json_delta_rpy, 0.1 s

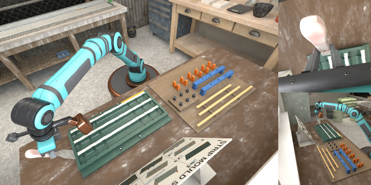R 383 -921 150, -9 -26 -96, -94 35 -1, 25. Base. Camera 822 -851 695, -45 50 -74, 80 59 -9

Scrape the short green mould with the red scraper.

{"arm": {"position": {"x": 0.3, "y": -0.2, "z": -2.9}, "grip": 0.00}}
